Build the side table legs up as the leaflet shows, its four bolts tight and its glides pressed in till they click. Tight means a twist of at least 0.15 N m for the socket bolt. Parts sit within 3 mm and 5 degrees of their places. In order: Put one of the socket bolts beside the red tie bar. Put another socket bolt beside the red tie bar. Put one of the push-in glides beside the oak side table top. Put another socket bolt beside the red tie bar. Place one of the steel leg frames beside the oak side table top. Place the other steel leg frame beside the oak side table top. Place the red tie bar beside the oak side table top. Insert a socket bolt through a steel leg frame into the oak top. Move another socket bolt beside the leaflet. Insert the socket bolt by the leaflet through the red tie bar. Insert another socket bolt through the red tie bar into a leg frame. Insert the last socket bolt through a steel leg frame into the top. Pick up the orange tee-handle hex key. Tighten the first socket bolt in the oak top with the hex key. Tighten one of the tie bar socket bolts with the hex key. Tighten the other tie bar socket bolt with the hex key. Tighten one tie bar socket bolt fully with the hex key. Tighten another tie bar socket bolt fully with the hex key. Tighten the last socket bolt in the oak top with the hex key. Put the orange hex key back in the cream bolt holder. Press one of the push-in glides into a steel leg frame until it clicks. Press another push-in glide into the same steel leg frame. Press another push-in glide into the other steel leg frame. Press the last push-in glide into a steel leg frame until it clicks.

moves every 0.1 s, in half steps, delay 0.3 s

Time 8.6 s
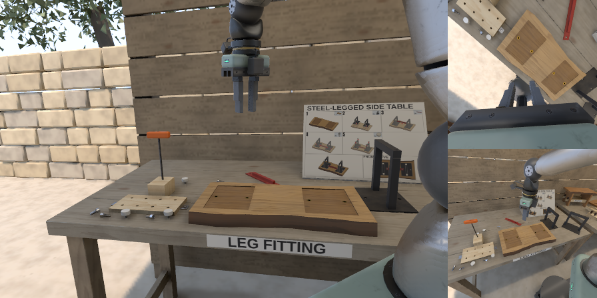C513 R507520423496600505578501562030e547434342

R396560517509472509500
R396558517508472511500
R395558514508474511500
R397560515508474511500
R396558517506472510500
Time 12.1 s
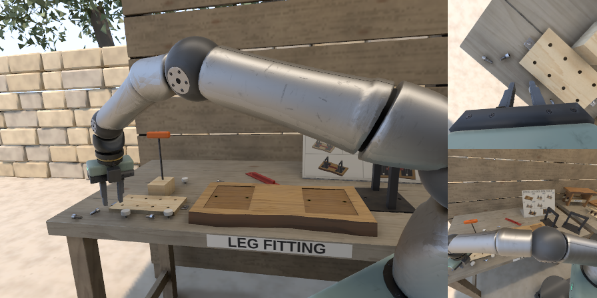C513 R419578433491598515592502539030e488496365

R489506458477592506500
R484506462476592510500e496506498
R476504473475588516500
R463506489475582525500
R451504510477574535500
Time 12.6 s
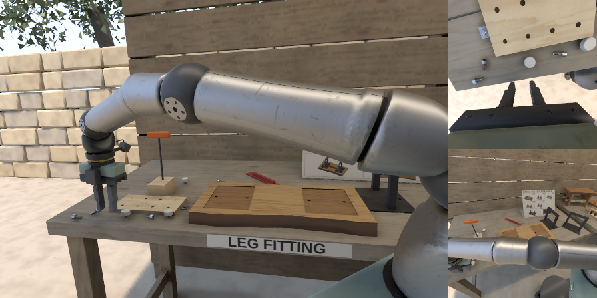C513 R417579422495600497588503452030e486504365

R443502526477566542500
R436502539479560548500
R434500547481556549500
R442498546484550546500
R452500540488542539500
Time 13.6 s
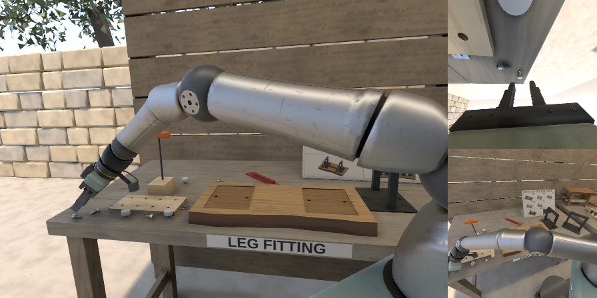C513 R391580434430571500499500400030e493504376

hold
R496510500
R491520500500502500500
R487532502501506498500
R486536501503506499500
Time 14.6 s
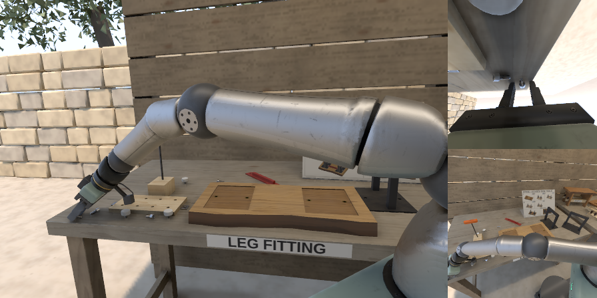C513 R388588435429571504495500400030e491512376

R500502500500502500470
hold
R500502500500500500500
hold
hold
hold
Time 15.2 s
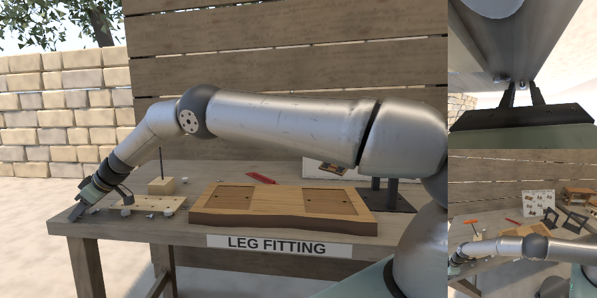C513 R388588435429571504494500400030e491512376

hold
hold
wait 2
R502494501
R510486503
R525470509500504500500e506454494
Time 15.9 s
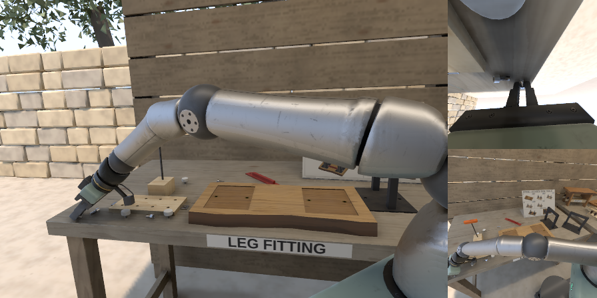C513 R388588435429571504495500400012e491512376

R546460516500508500500e513428493
R571454524500508500500
R590454532500510500500
R600464538498510499500
R606476539498510499500
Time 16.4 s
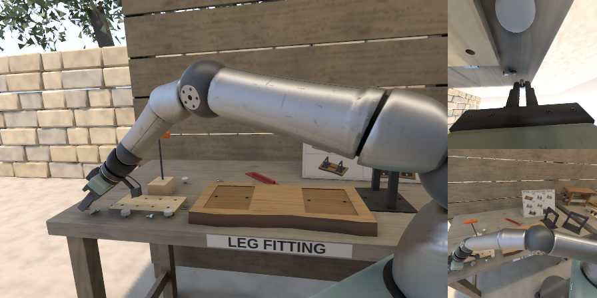C513 R398580439429570508490501401012e495497376

R612490546500510500500
R615494548500510500500e553458524
R615498548498508499500e550466522
R615498548500508500500e551472523
R616498551500508500500
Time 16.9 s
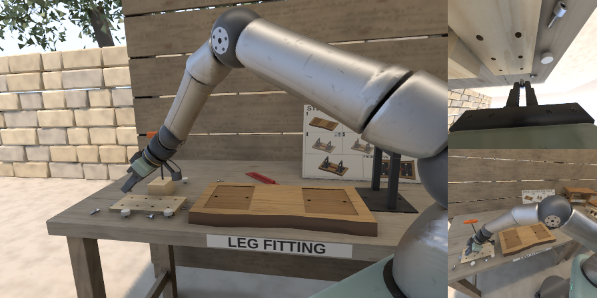C513 R429574450430570515480500402012e510479382

R617498549500508500500
R617498549500510500500
R615498548498510499500
R614498550499510497500
R616498551501508498500
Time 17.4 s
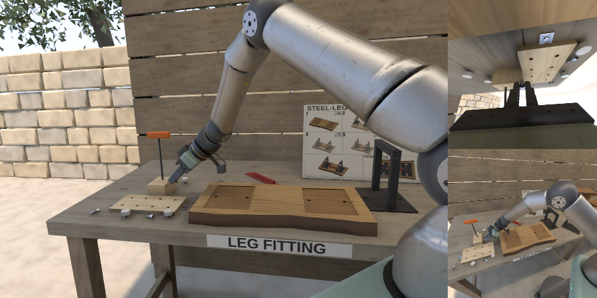C513 R461573464432570521471500404012e526472388

R617504549500508500500e543504525
R613512547500508500500e541512529
R609522547e543522534
R607530546500502500500e546532538
R598538541500502500500e545540540
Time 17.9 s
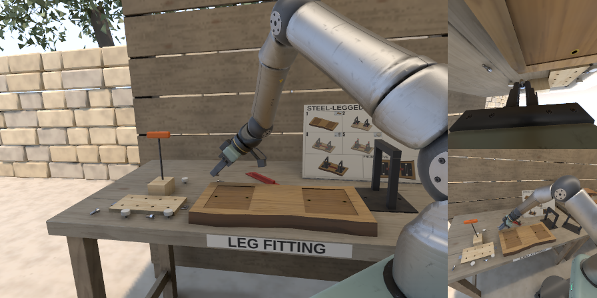C513 R493574478434571526464500407012e538472395

R587540537e540542535
R568536530e531540530
R550532522
R527524512
R512518504
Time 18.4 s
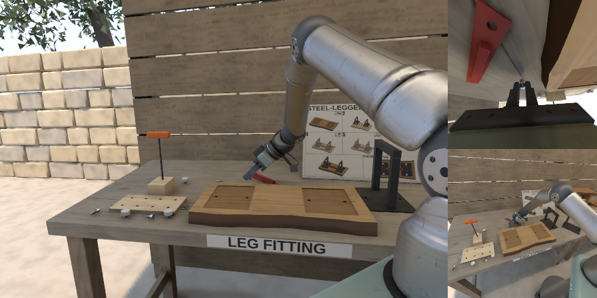C513 R519584489434571527462500407012e550483405

R502510501
R500506500
hold
hold
R500500500500500500518
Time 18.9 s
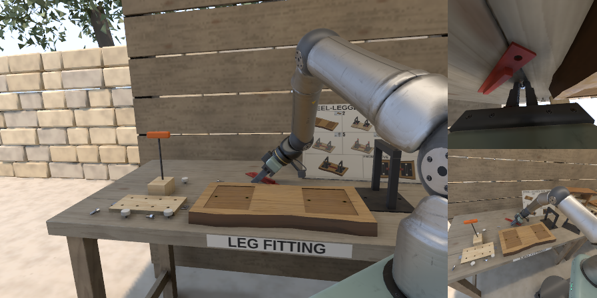C513 R523588490435571527462500407012e552486407

hold
hold
hold
hold
hold
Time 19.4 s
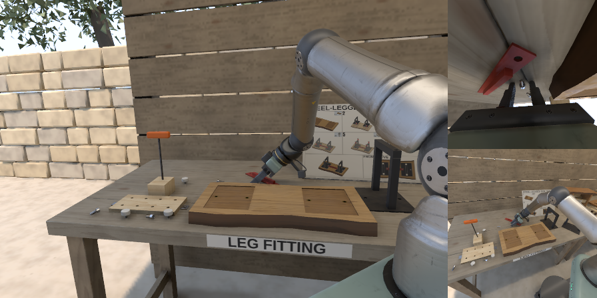C513 R523588490435571527462500407030e552486407

R496496503
R489490503500498500503
R473482508500494500500
R454474514500488500500
R433470519500484500500
R418468522500482500500
R411476523500482500500
R414486520499486502500
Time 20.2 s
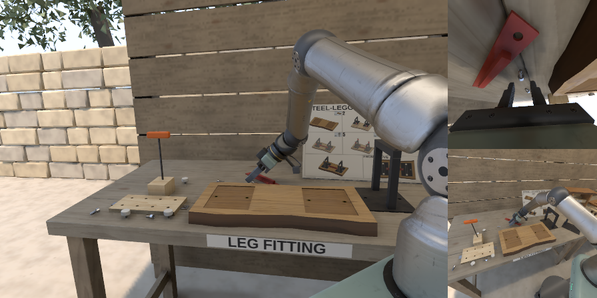C513 R515583493433571523469500405033e548488407

R432496516499490502500
R454502510
R477506506
R489506503
R497506501
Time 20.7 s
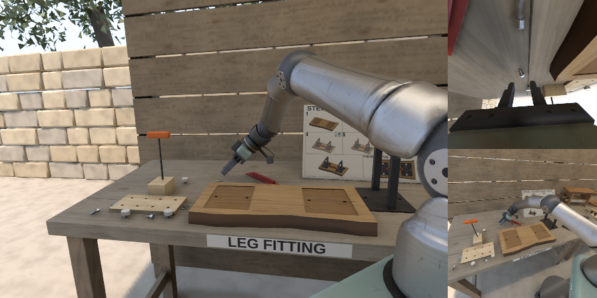C513 R493579498430571513481499402033e541499409

hold
hold
hold
R500506500500492500497
R499512502501482498500
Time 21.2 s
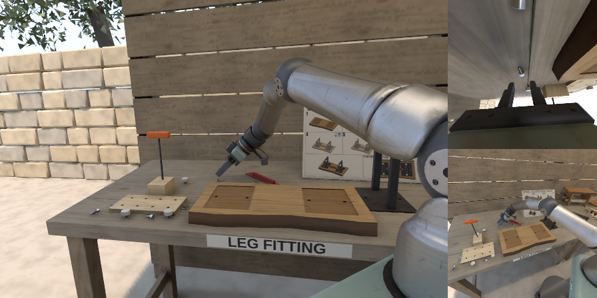C513 R491580498430570513481500402033e541500409

R498522504501478498500
R496526503500478500500
R499526502500484500500
R500522500500492500500
R499514497
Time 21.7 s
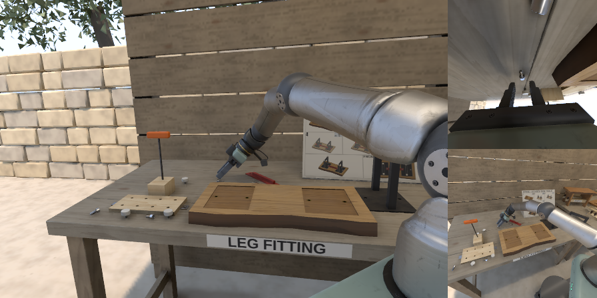C513 R491584499429571502497500400030e543512413

R500510500
hold
hold
R502500501500500500471
hold
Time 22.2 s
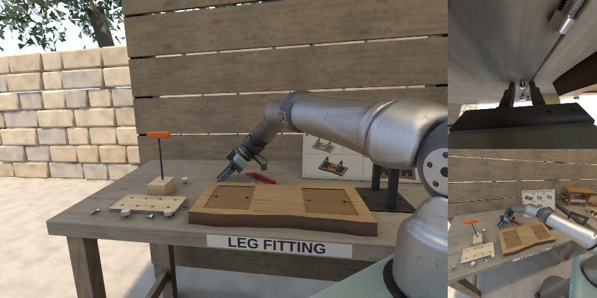C513 R491588499429571500500500400030e544518414

hold
hold
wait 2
R498500499500500500525
hold
hold
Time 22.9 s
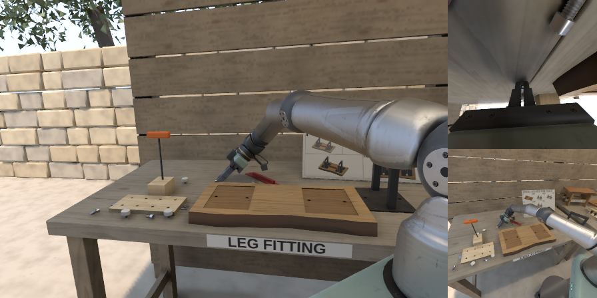C513 R491588499429571500500500400005e544518414

hold
R502496501
R502488501
R506478501500500500520
R509470500
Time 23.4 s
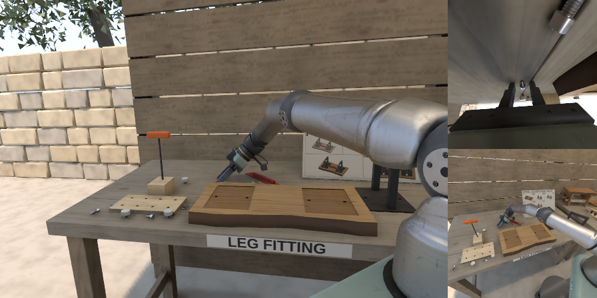C513 R491588499429571500500500400030e544517414

R512470499
R510478498
R506486501
hold
hold
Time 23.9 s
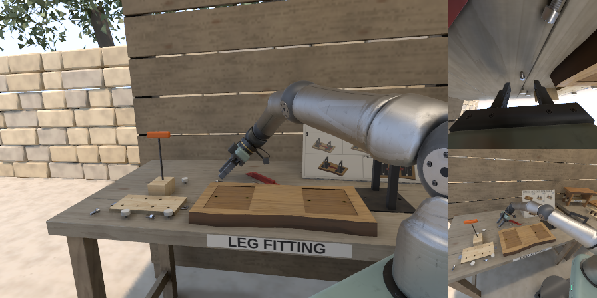C513 R493581499429571500500500400050e545511413

hold
R495506497500498500480
R489512499
R485520499500496500500
R483524498500494500500
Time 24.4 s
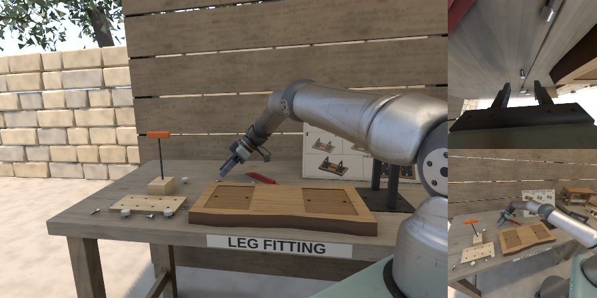C513 R493581499429571499501500400035e545512413

R488526498
R493524501
R497516501
R500510500
hold
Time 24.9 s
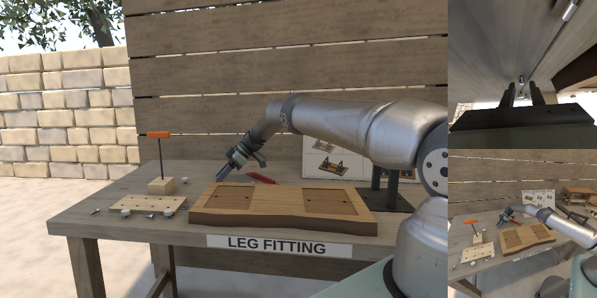C513 R489587498430571497504500400030e545520414

hold
R500502500500500500470
hold
hold
hold
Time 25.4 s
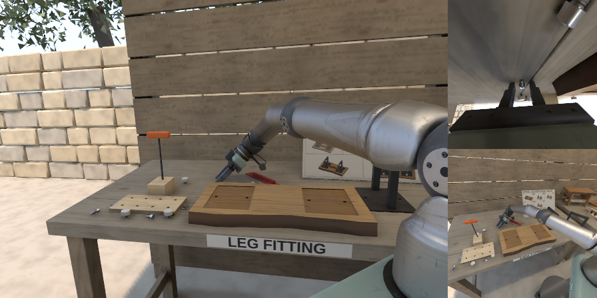C513 R489588498429571497504500400028e545521414

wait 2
R503496499
R510490498
R525478495500502500500
R546470490500504500500e502430492
R572470484500506500500
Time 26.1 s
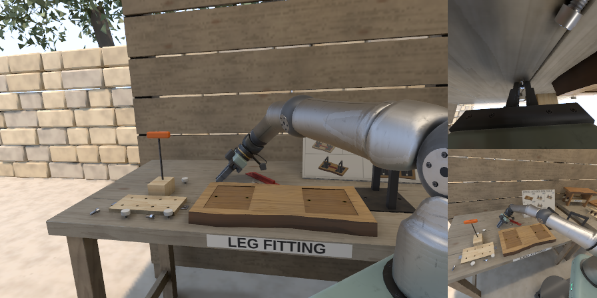C513 R490587498429571497504500400012e545519414

R592476481500506500500
R609484479
R617492476500502500500
R618498475
R618500475
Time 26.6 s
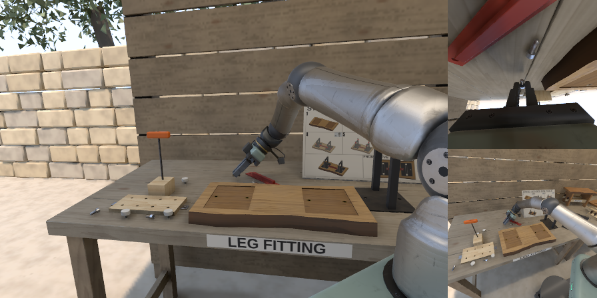C513 R512580494429570501499501400012e551499412

R615506475498500499500e550486500
R612510476e546494499
R605512477500502500500e545498501
R596518477
R574522481500502500500
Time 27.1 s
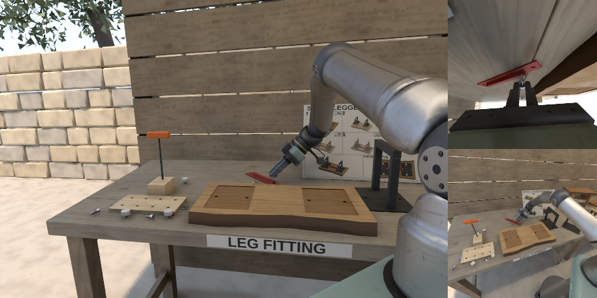C513 R544581487429571502498500400012e565493412

R549524485498502499500
R524520493
R508516498
R503510499
R500506500
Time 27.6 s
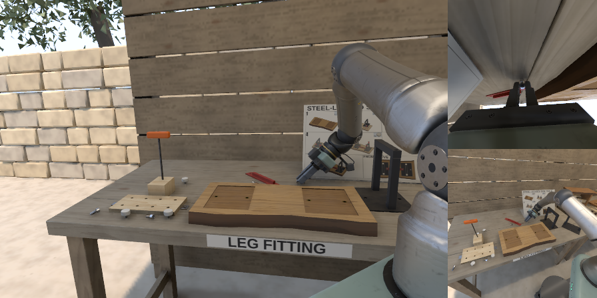C513 R562587482429571503496500400012e574494412

hold
hold
R500500500
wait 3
R500500500500500500518
hold
hold
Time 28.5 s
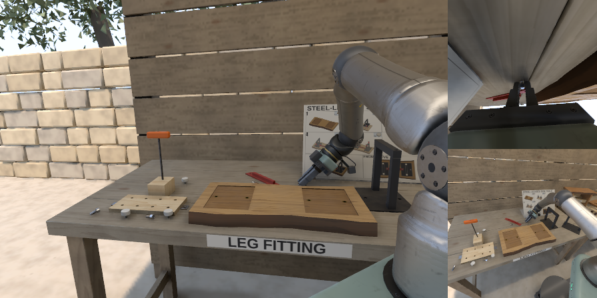C513 R563588482429571503496500400012e574495412

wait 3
R493496501
R485490503502500501506
R466484504501500503500
R443478506
R416472509500500504500
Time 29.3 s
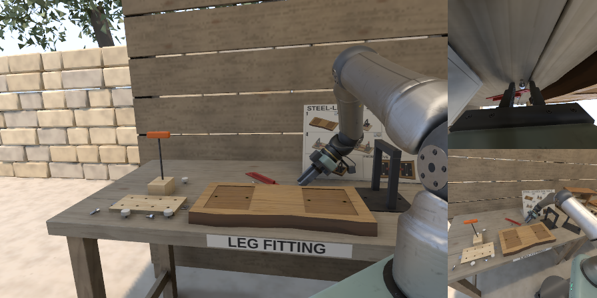C513 R562587482429570503496500400030e574494412

R397468511501500507500
R387470512501500507500
R384470513501502507500
R382472514501502507500
R381476516501504507500e446498491
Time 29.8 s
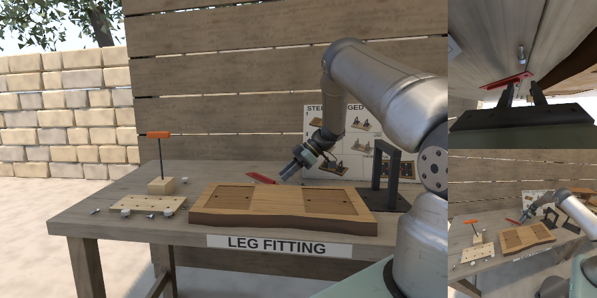C513 R540580485426567503496500400036e564489410

R377484518501510507500e442500489
R377490518501514507500
R381492518502516505500
R381494518502516505500
R379496519502514505500
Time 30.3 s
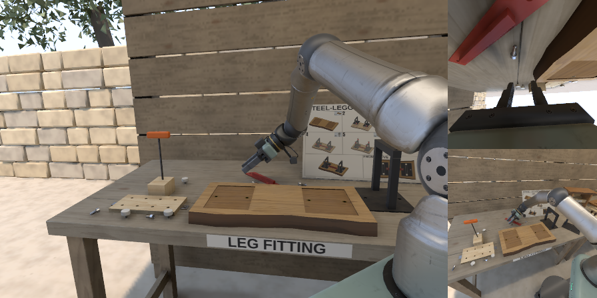C513 R506574489422562508490500400036e549489408

R379498519501514503500
R381500516501510503500
R382502512501506503500
R391508510
R399512507
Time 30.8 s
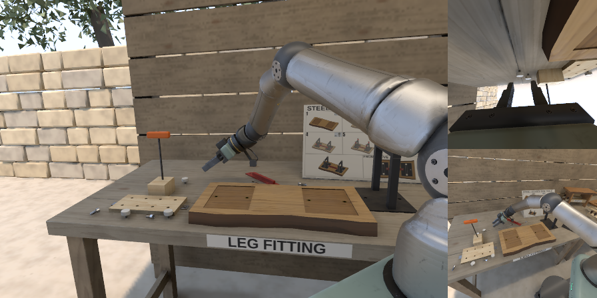C513 R472573494421559518477500403036e534495406

R424514507
R447516506
R473514504
R490514502
hold
